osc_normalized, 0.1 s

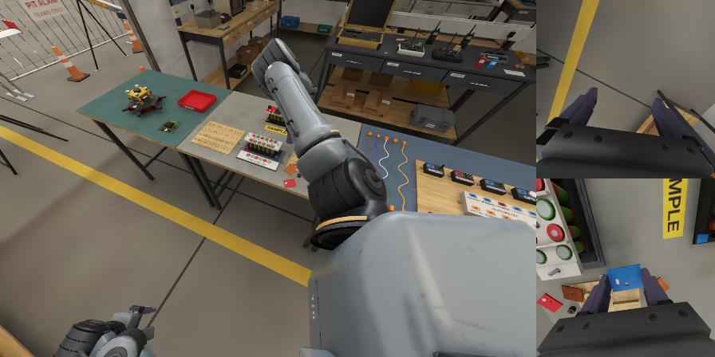R 102 -786 73, 1 -1 -100, -30 -95 0, 53. L 534 30 20, 0 0 -100, 0 100 0, 94. Base. Head -85 55. Camera 166 -72 716, 5 -57 -82, -100 -8 0

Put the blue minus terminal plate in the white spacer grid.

[0.058, 0.048, 0.113, 0.005, -0.002, -0.013, 0.08, 0.000, 0.000, 0.000, 0.000, 0.000, 0.000, -1.00, 0.000, 0.000, 0.000, 0.000, 0.000]
